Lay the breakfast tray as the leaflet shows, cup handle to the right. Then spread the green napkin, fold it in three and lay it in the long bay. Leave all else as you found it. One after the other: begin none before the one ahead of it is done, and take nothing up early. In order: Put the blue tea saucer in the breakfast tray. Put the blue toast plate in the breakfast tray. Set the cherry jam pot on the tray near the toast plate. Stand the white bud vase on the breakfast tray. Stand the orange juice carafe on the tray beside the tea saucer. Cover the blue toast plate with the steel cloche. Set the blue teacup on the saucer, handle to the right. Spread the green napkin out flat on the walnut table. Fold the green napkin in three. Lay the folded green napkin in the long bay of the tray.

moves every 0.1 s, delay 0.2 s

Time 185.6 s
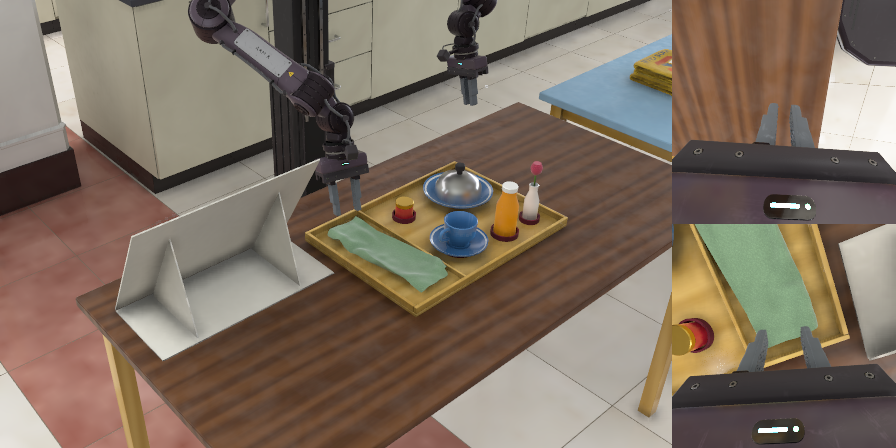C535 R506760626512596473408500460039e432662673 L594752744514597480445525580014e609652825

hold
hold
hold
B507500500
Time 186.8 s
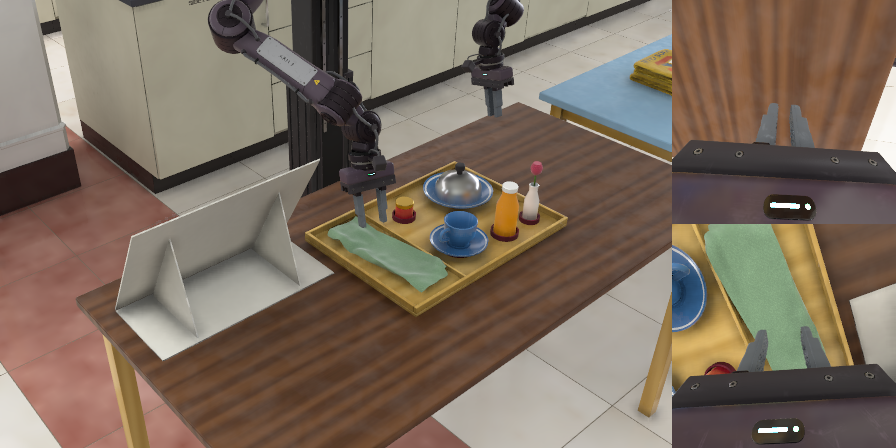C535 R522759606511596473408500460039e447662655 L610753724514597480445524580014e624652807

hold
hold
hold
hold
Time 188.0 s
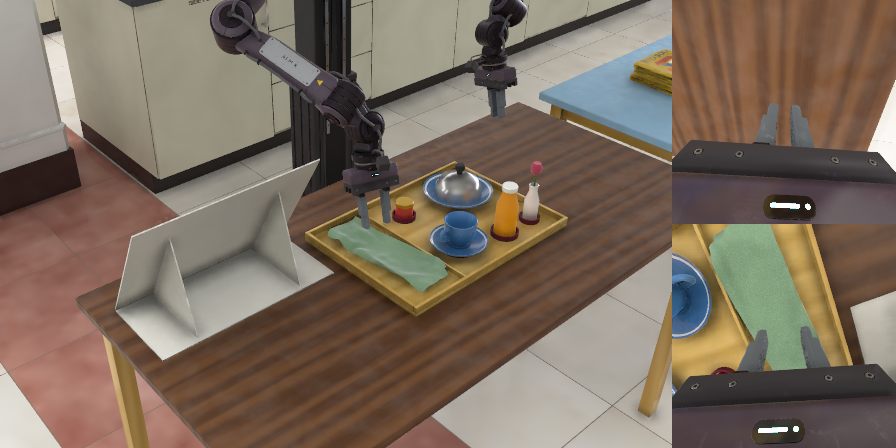C535 R522758605512595472408500460039e448662654 L609752724514597480445525580014e624652806

R527508467494500498500
R528509466494500497500
R525511470495500497500
R517515479496500498500
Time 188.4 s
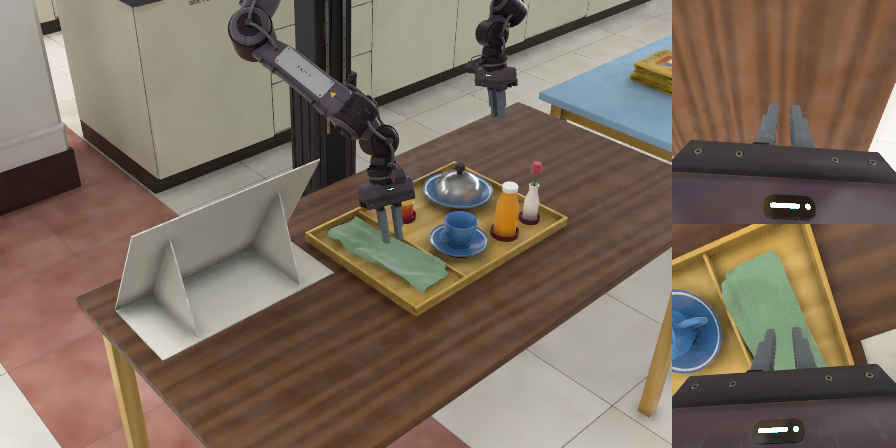C535 R533762592515593466408500460019e460666652 L610752724514597480445525580014e624652806

R510517488
R505518494
R503516496
R502513498
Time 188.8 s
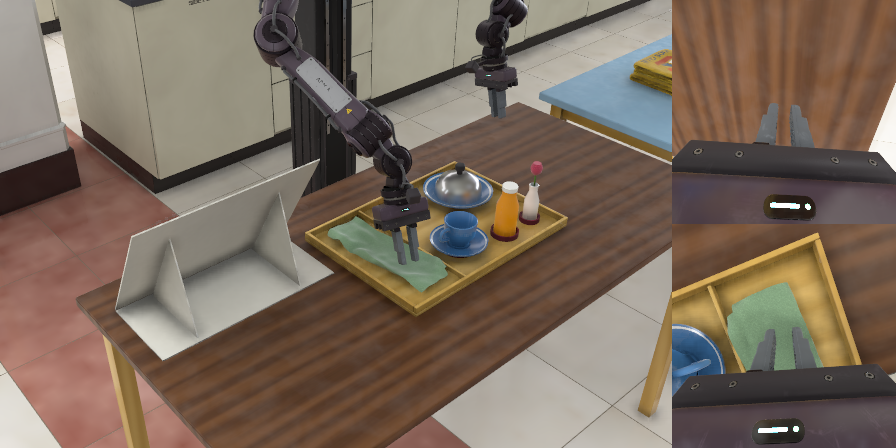C535 R538770585516592463408500460019e472669652 L610752724514597480445525580014e624652806

R501508499
R499503499
R497501499
R494501497
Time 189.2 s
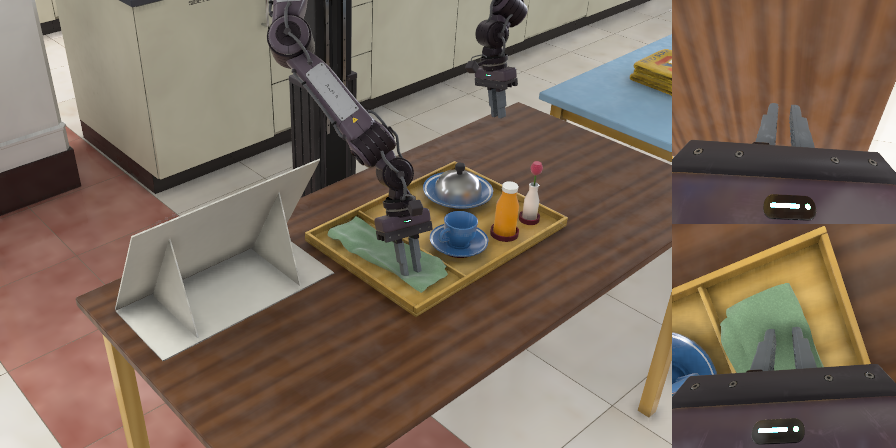C535 R539774584516591463408500460019e477670652 L610752724514597480445525580014e624652806

R492501496
R491501495
R491501495
R492501496
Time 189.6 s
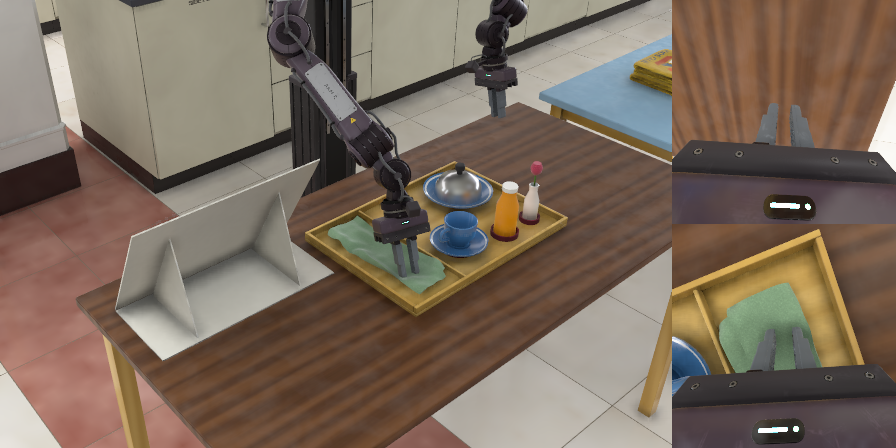C535 R537774582517591463408500460019e476670652 L610752724514597480445525580014e624652806

R494499498
R495492501
R496483503e485494495
R494470507e473490493
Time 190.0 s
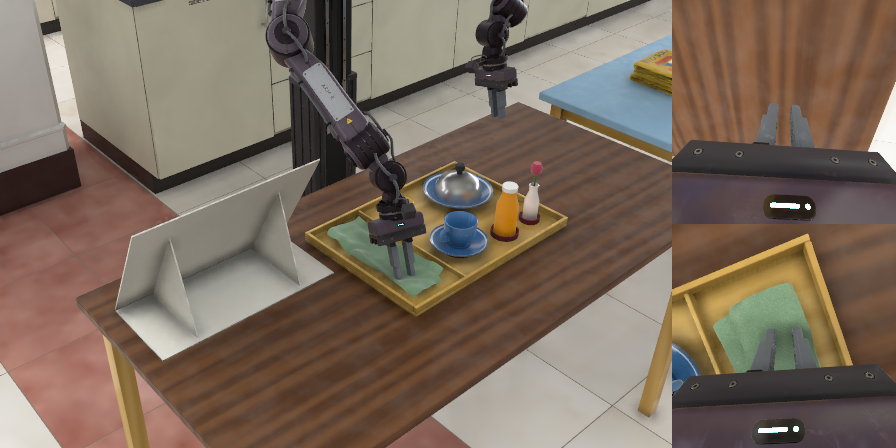C535 R535773581516591463408500460019e474669651 L610752724514597480445525580014e624652806

R491460513
R487456521
R484456526
R482457529
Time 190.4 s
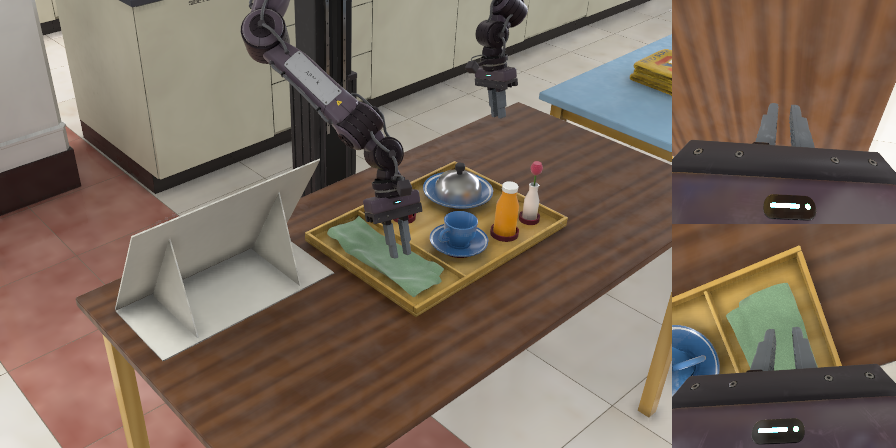C535 R531757586516591463408500460019e458664650 L610752724514597480445525580014e625652806

R482458530
R483460529e471478500
R484463526
R487472520
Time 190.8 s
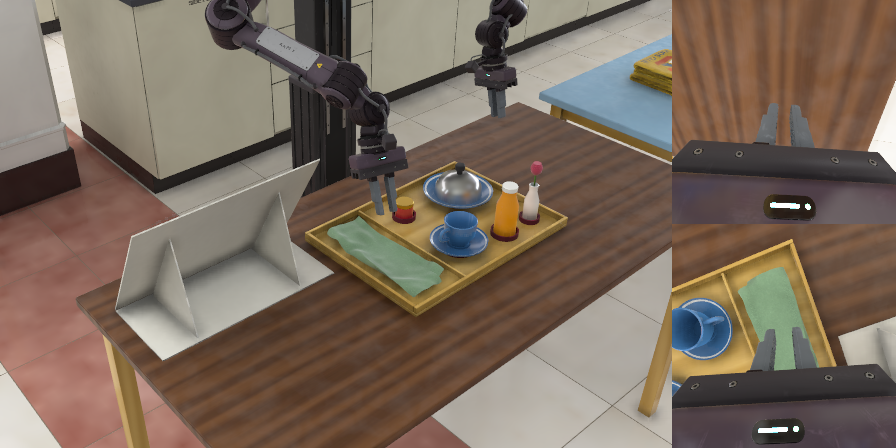C535 R524739599517591462408500460019e442655651 L610752724514597480445525580014e624652806

R492482514
R496491507
R499497502
hold
